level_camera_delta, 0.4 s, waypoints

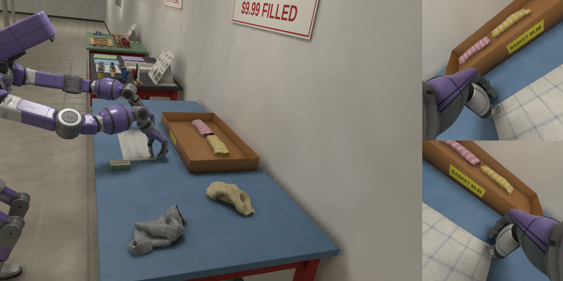R -177 673 1423, -7 100 -3, 94 7 33, 18, tips 15 30 124, 21 63 125, 4 64 125, -13 64 122. L -285 671 1738, -7 100 -3, -94 -7 -33, 18, tips 15 -30 124, 21 -64 126, 4 -63 125, -13 -64 122. Base. Camera 694, 5 37 93, 99 -12 0

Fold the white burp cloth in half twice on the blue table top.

R498473501503499492504t500498500i500503500m500502500r500503500 L502473496502505495507t500503500i500497500m500496500r500497500 B500500500
